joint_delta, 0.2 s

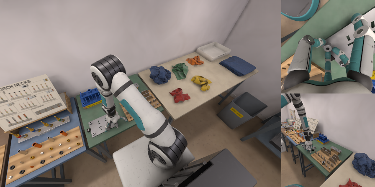R joints -20 50 117 2 13 17, 463 146 822, 0 1 -100, 100 2 0, 29, tips 0 -25 145, 89 -29 144, 13 17 146, -13 17 146, -90 -29 145. Torso joints 793. Base. Camera 9 152 1733, 54 -30 -79, -48 -88 0

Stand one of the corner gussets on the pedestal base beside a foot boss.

R505481510499509496498t500502501i512496492m499499500r500500500l489496492 B500500500
